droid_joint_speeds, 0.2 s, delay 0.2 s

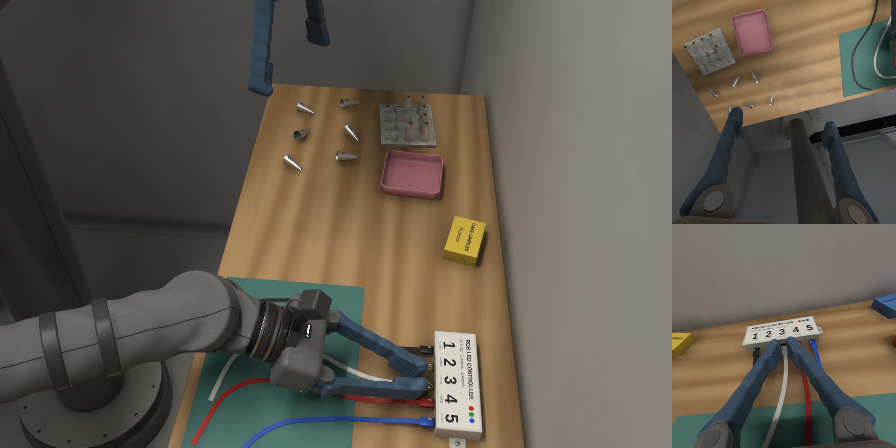R joints 12 42 -31 95 159 37 51, 663 -354 21, 93 -2 -38, -2 -100 0, 8. L joints 96 15 -91 95 131 -109 88, 491 -16 223, 0 0 -100, -45 -89 0, 124. Camera 595 -772 683, -4 71 -71, 100 6 1

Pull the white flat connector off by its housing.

[0.05, -0.01, -0.02, -0.05, 0.03, -0.02, -0.01, 1.00, 0.00, 0.00, 0.00, 0.00, 0.00, 0.00, 0.00, 0.00]
